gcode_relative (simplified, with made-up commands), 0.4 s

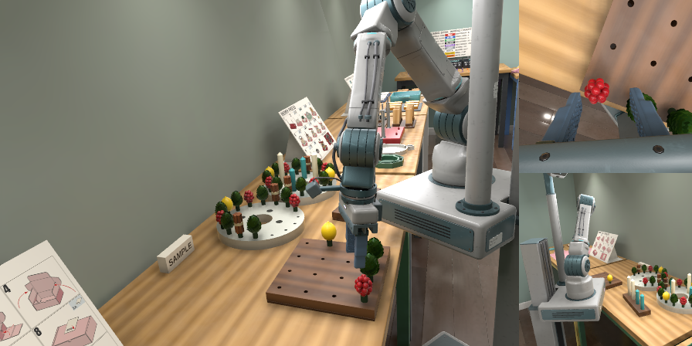R -22 480 133, 5 7 -100, 88 -48 0, 50. Base. Camera -548 968 559, 83 -46 -31, -52 -85 -12

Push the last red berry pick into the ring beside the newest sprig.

G91 G1 X-12.1 Y-0.4 Z-8.5
